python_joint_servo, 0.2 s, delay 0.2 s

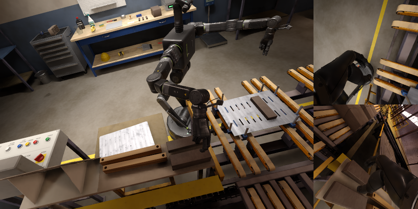R joints 116 83 -106 69 57 -78 33, 387 -744 373, -21 -15 -97, 62 -79 -1, 74, tips 15 2 125, 24 91 125, 6 91 125, -10 40 66, -21 39 60. L joints 85 27 -66 49 76 -103 109, 606 235 311, -3 -65 -76, 2 -76 65, 28, tips 15 -26 124, 24 -68 125, 6 -68 125, -10 -40 66, -21 -39 59. Torso joints 379. Base. Camera 504 -1137 1065, -45 55 -70, 87 46 -18
right.servo_j([2.025, 1.446, -1.842, 1.204, 0.989, -1.370, 0.570])
right.gripper.move(0.074)
right.move_thumb(0.015, 0.002, 0.125)
right.move_index(0.024, 0.091, 0.125)
right.move_middle(0.006, 0.091, 0.125)
right.move_ring(-0.010, 0.040, 0.066)
right.move_little(-0.021, 0.039, 0.060)
left.servo_j([1.476, 0.479, -1.159, 0.848, 1.329, -1.798, 1.896])
left.gripper.move(0.028)
left.move_thumb(0.015, -0.026, 0.124)
left.move_index(0.024, -0.068, 0.125)
left.move_middle(0.006, -0.068, 0.125)
left.move_ring(-0.010, -0.040, 0.066)
left.move_little(-0.021, -0.039, 0.059)
torso.move(0.379)
base.move(0.000, 0.000, 0.000)

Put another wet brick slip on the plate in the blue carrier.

right.servo_j([2.113, 1.460, -1.957, 1.026, 1.037, -1.250, 0.427])
right.move_index(0.024, 0.092, 0.125)
right.move_middle(0.006, 0.092, 0.125)
right.move_little(-0.021, 0.039, 0.059)
left.servo_j([1.477, 0.479, -1.159, 0.845, 1.329, -1.799, 1.894])
left.move_index(0.024, -0.069, 0.125)
